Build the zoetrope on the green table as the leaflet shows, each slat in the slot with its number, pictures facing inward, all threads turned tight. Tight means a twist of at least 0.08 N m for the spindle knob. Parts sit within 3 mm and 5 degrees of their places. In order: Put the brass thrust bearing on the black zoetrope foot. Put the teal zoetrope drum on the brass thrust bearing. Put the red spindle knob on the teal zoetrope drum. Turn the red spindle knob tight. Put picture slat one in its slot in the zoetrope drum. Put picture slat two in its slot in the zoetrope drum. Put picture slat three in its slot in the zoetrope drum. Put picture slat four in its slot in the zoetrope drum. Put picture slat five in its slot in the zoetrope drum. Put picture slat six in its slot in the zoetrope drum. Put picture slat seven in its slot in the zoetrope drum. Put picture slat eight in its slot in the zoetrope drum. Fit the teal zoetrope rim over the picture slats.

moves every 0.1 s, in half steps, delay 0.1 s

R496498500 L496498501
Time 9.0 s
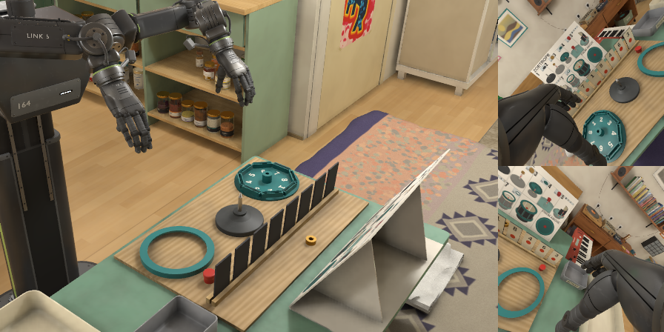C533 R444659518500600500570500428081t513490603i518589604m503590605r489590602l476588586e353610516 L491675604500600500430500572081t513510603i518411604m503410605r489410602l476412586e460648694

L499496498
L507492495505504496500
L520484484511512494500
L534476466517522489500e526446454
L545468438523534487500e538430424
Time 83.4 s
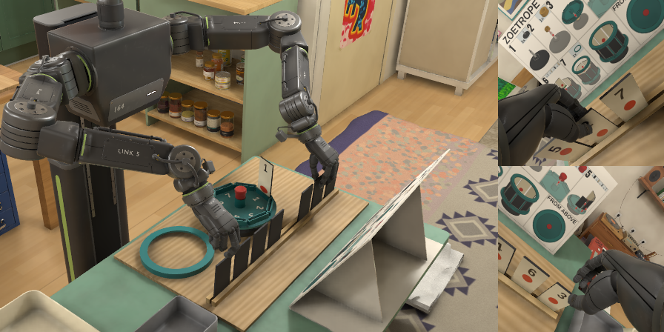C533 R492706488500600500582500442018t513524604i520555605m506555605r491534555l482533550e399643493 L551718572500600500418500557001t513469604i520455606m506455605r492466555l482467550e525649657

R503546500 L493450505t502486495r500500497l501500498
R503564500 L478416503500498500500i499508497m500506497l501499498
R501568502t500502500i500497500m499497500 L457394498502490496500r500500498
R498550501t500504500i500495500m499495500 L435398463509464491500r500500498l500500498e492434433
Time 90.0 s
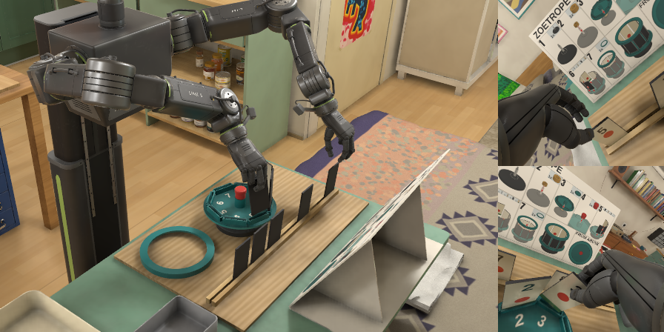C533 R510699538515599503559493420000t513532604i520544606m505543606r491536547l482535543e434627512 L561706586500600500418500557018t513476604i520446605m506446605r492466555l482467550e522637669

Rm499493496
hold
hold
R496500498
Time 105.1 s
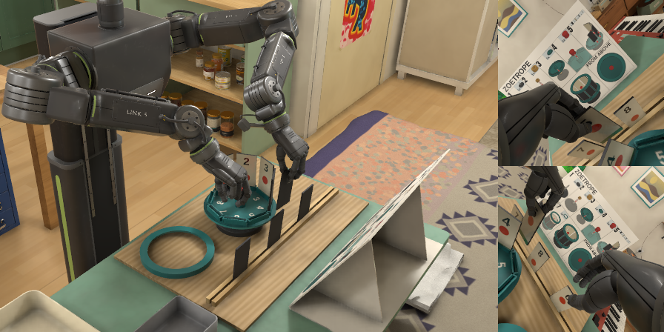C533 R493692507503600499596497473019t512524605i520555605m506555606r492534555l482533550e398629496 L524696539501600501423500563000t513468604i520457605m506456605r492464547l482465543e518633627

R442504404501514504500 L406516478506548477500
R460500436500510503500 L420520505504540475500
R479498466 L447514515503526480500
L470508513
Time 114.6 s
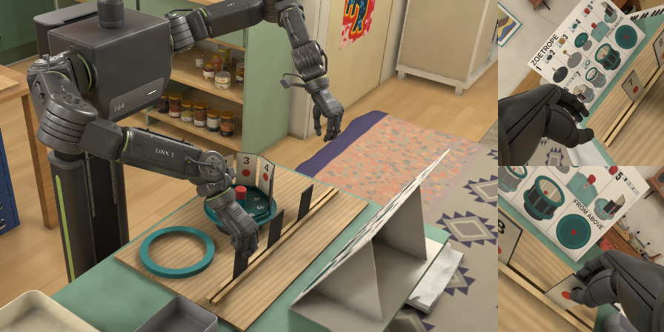C533 R503718502499600500582500443003t513532605i520548606m506547606r492534555l482533550e416642498 L552693590500600500435500576018t512476605i520446606m505445606r492466555l482467550e518634680

Rt500505499i500497500m500498499
Rt501511496i499497498m499496497r500500499l500500499
Rt502517493i498495497m499494496r500500497l500500498
Rt502519492i498493496m499492495l501500498
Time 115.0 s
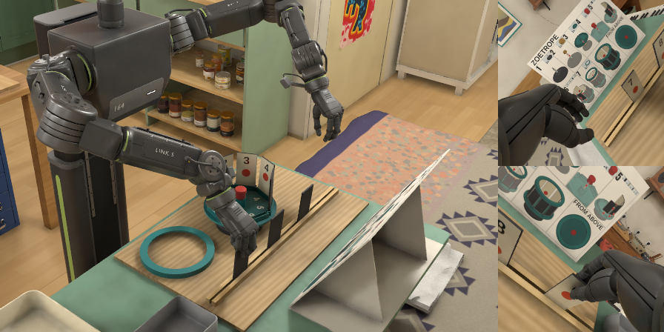C533 R503718502499600500582500443000t512533606i520546606m506546606r492534555l482533550e416642498 L552693590500600500435500576018t512476605i520446606m505445606r492466555l482467550e518634680

Rt502517493i498492497m499491495l501500498
R496488501r500500498l501500498
R496468501t502516494r500500498
R491438509
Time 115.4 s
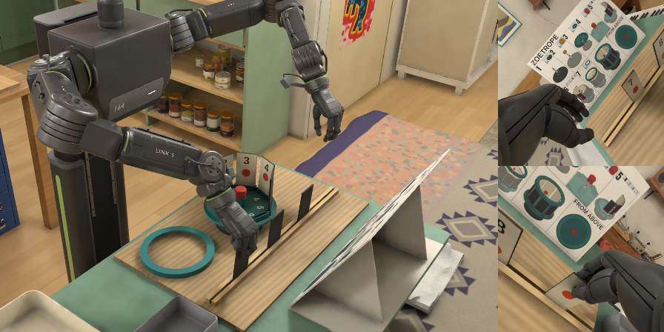C533 R503718502499600500582500443000t512535605i520547605m505546606r492533552l483533547e416642498 L552693590500600500435500576018t512476605i520446606m505445606r492466555l482467550e518634680

R485406520m500491496r500500498l500500498
R492394545502510496500e489446508
R520404577506530488500e525452522
R546428604509546479500t502516493r500501498l500501498e569464539
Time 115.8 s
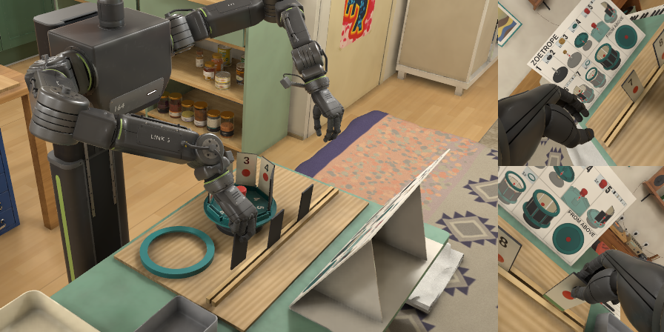C533 R501706504500600500582500442000t512535605i520546605m505546606r492533550l482533545e413636497 L552693590500600500435500576018t512476605i520446606m505445606r492466555l482467550e518634680

R561454618509554474500e594480551
R557474619507548478500e598490556
R532492612504532485500e583496552
R508506602r499501499l500501499e563484548
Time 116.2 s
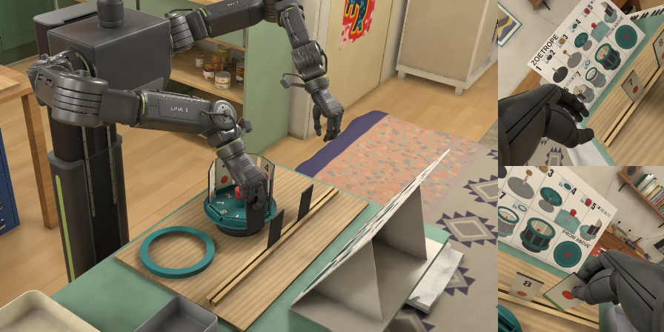C533 R511697523513599503562494422000t512534605i520546605m505546606r492534548l482534543e428631506 L552693590500600500435500576018t512476605i520446606m505445606r492466555l482467550e518634680

R489512588e546478541
R484514568e532480531
R485508542
hold
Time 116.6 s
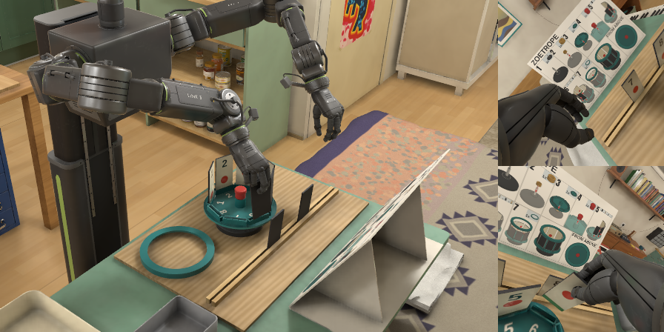C533 R511698535516599503558493419000t512534605i520546605m505546606r491535547l482535543e433629511 L552693590500600500435500576018t512476605i520446606m505445606r492466555l482467550e518634680

hold
hold
hold
hold
R495502503499498498500
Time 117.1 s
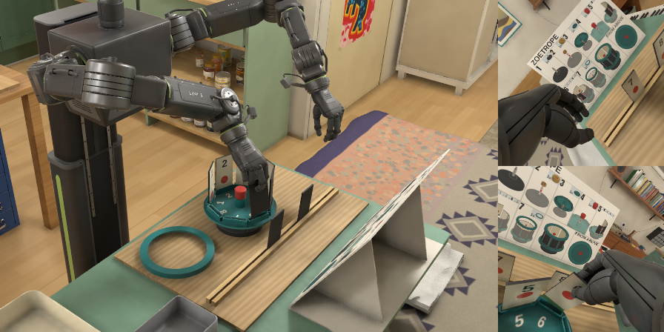C533 R510699538515599503558493419000t512534605i520546605m505546606r491535547l482535543e434628512 L552693590500600500435500576018t512476605i520446606m505445606r492466555l482467550e518634680

R495504506496496498500e505494507
R493508507494496499500e508490511
R493510505e509488513
R494512502e508490511
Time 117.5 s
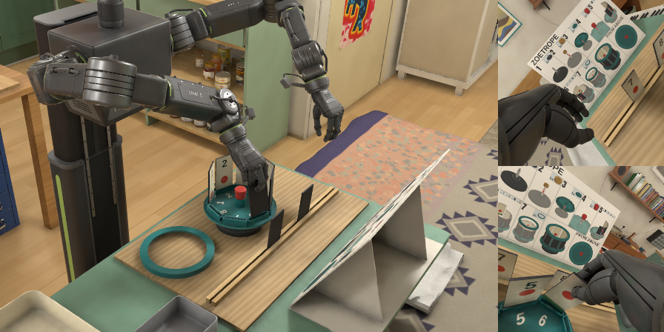C533 R510700539516599501560491420000t512534605i520546605m505546606r491535547l482535543e434627513 L552693590500600500435500576018t512476605i520446606m505445606r492466555l482467550e518634680

R492510499e503494505
R492510496e501498502
R492506496498498501500
R496506498496500505500
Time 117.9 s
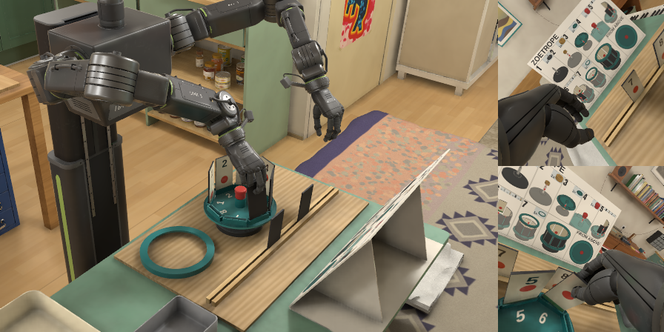C533 R509702538516599500560491420000t512534605i520546605m505546606r491535547l482535543e435626514 L552693590500600500435500576018t512476605i520446606m505445606r492466555l482467550e518634680

R502506503494500509500
R506506508491500511500
R509506509489500512500
R509506509489500512500
